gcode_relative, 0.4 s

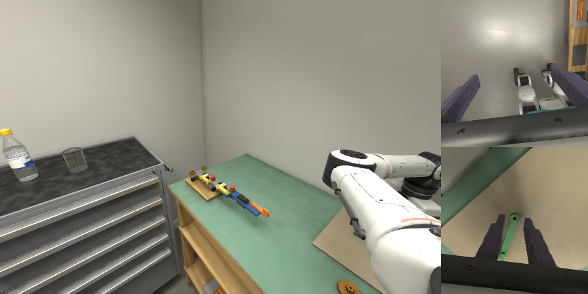R 106 -767 47, 0 0 -100, -67 74 0, 34. L 409 163 319, 0 0 -100, 0 -100 0, 128. Base. Head -40 25. Camera 141 -59 560, 70 -58 -42, -64 -77 0

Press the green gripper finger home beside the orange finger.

T1 G91 G1 X-0.1 Y0.0 Z-15.7
